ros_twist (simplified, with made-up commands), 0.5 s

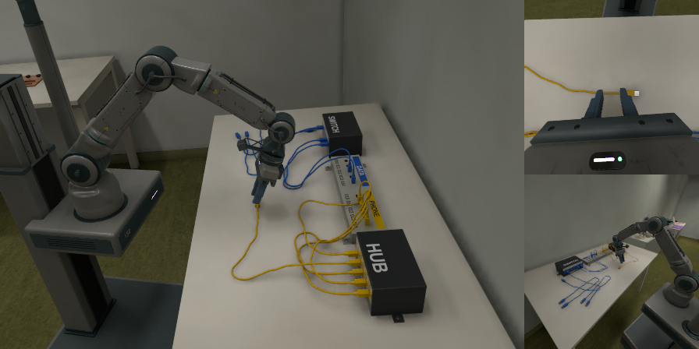R 553 35 63, -37 -13 -92, -30 95 -2, 30. Base. Camera 847 -992 816, -21 81 -54, 98 20 -8

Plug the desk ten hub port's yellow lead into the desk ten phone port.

twist: {linear: {x: -0.001, y: 0.015, z: -0.006}, angular: {x: 0.01, y: 0.31, z: -1.16}}
gripper: {position: 0.030}
cmd_vel: {linear: {x: 0.000, y: 0.000}, angular: {z: 0.000}}
